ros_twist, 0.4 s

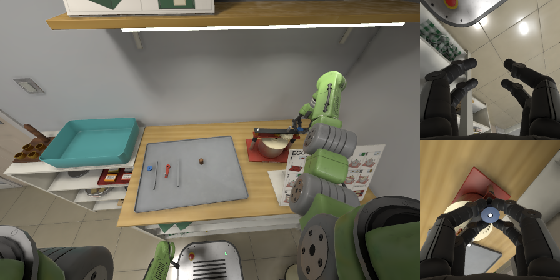R 608 -514 1067, 0 0 -100, -84 -54 0, 7, tips 19 -12 146, 18 11 146, -18 11 146, -18 -10 146. L 130 255 546, -9 24 -97, -83 51 21, 40, tips 18 28 147, 18 -28 147, -18 -28 147, -18 28 147. Base. Camera 109 -7 1619, 64 -4 -77, -7 -100 0

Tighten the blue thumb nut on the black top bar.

right_twist: {linear: {x: 0.000, y: -0.001, z: -0.001}, angular: {x: 0.00, y: 0.00, z: 0.00}}
right_gripper: {position: 0.021}
right_thumb: {thumb_x: 0.000, thumb_y: -0.007, thumb_z: -0.001}
right_index: {index_x: 0.000, index_y: 0.009, index_z: -0.001}
right_middle: {middle_x: 0.000, middle_y: 0.006, middle_z: 0.000}
right_ring: {ring_x: 0.000, ring_y: -0.010, ring_z: -0.001}
left_twist: {linear: {x: 0.000, y: 0.000, z: 0.000}, angular: {x: 0.00, y: 0.00, z: 0.00}}
left_gripper: {position: 0.040}
left_thumb: {thumb_x: 0.000, thumb_y: 0.000, thumb_z: 0.000}
left_index: {index_x: 0.000, index_y: 0.000, index_z: 0.000}
left_middle: {middle_x: 0.000, middle_y: 0.000, middle_z: 0.000}
left_ring: {ring_x: 0.000, ring_y: 0.000, ring_z: 0.000}
cmd_vel: {linear: {x: 0.000, y: 0.000}, angular: {z: 0.000}}
